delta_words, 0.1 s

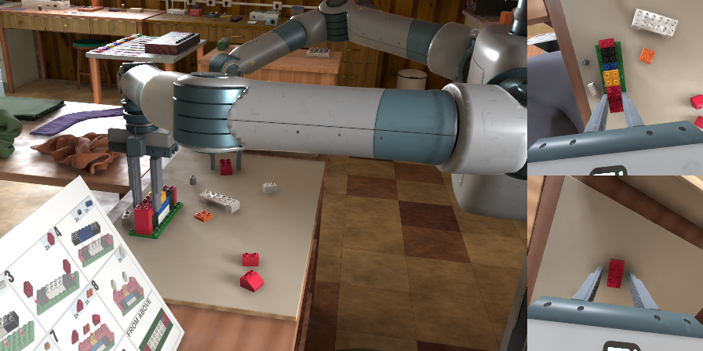R -84 550 1304, 0 100 0, 99 0 13, 58. L -226 504 974, 0 100 0, 98 0 -20, 30. Base. Camera 580, 1 41 91, 100 -3 0

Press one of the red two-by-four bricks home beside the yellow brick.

R right 0 ccw 1 close 40 L down 1 tipaway 0 open 28 B500500500
